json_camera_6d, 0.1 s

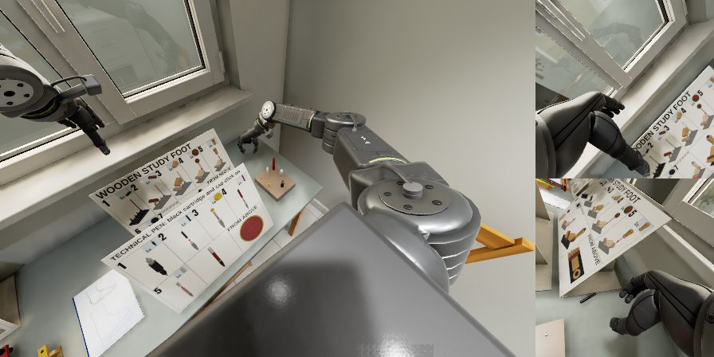R -82 -121 780, -3 68 73, -100 -7 3, 33, tips 13 17 104, 20 63 105, 5 62 105, -8 34 55, -18 33 50. L -362 -91 387, 0 57 82, 59 66 -46, 81, tips 13 10 103, 18 -89 104, 3 -90 105, -11 -90 102, -24 -88 86. Base. Head -36 55. Camera 710, 0 -57 -82
{"right": {"position": [-0.082, -0.121, 0.780], "rotation": [-0.073, 0.728, -0.682, -0.997, -0.073, 0.028], "gripper": 0.033, "thumb": [0.013, 0.017, 0.104], "index": [0.020, 0.063, 0.105], "middle": [0.005, 0.062, 0.105], "ring": [-0.008, 0.034, 0.055], "little": [-0.018, 0.033, 0.050]}, "left": {"position": [-0.362, -0.091, 0.387], "rotation": [0.808, -0.485, 0.336, 0.590, 0.664, -0.459], "gripper": 0.081, "thumb": [0.013, 0.010, 0.103], "index": [0.018, -0.089, 0.104], "middle": [0.003, -0.090, 0.105], "ring": [-0.011, -0.090, 0.102], "little": [-0.024, -0.088, 0.086]}, "base": [0.000, 0.000, 0.000], "head": [-0.630, 0.965]}

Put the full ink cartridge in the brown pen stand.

{"right": {"position": [-0.077, -0.091, 0.790], "rotation": [-0.253, 0.645, -0.721, -0.965, -0.223, 0.139], "gripper": 0.017, "thumb": [0.013, 0.024, 0.102], "index": [0.019, 0.058, 0.105], "middle": [0.005, 0.058, 0.104], "ring": [-0.008, 0.034, 0.055], "little": [-0.017, 0.033, 0.049]}, "left": {"position": [-0.362, -0.091, 0.387], "rotation": [0.808, -0.485, 0.336, 0.590, 0.664, -0.460], "gripper": 0.081, "thumb": [0.013, 0.010, 0.103], "index": [0.018, -0.089, 0.104], "middle": [0.003, -0.090, 0.105], "ring": [-0.011, -0.090, 0.102], "little": [-0.024, -0.088, 0.086]}, "base": [0.000, 0.000, 0.000], "head": [-0.630, 0.965]}
